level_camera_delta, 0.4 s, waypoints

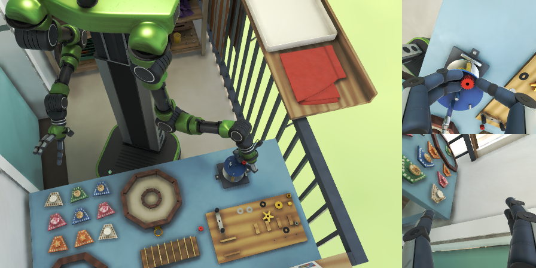R -601 1521 646, -20 15 -97, -29 -95 -8, 126, tips 0 -75 146, 12 74 147, -12 74 147. L 241 1573 646, -1 100 3, 62 3 -78, 20, tips 0 19 129, 12 -18 131, -12 -18 131. Base. Camera 1674, 3 89 45, 100 -3 0

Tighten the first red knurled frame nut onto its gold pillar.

R500500500500500500500t500500500i500500500m500500500 L502498511498500499502t500501500i500499500m500498500 B500500500
